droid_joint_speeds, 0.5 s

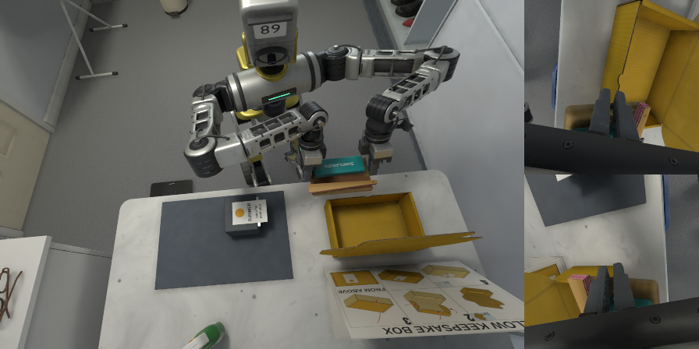R joints 114 11 -88 108 92 -100 18, 381 -1 166, 38 -15 -91, -90 18 -41, 7. L joints 110 56 -87 123 88 -89 -35, 425 193 165, 41 -3 -91, 89 -22 40, 6. Torso joints 222. Base. Camera 657 -164 910, -40 4 -91, 29 95 -8

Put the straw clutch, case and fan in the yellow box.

[-0.05, -0.07, -0.05, -0.24, -0.09, 0.04, -0.17, 0.92, -0.07, -0.01, -0.02, -0.20, -0.06, 0.05, -0.19, 0.93, 0.000, 0.000, 0.000, 0.010]
